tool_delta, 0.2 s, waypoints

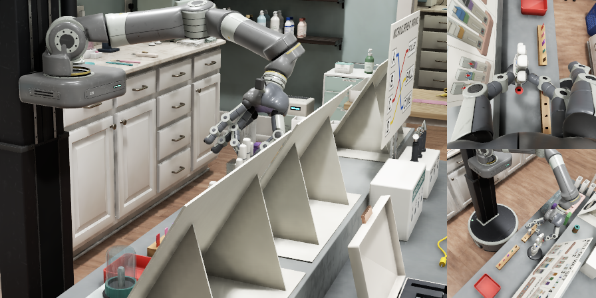R 76 495 1729, -30 80 -52, -90 -6 43, 26, tips 0 -26 175, 30 99 175, 0 23 177, -30 101 174. Camera 1536, 1 27 96, 100 -2 0

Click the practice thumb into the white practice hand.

R500500500500500500513t500495500i500518489m500507500r500519487
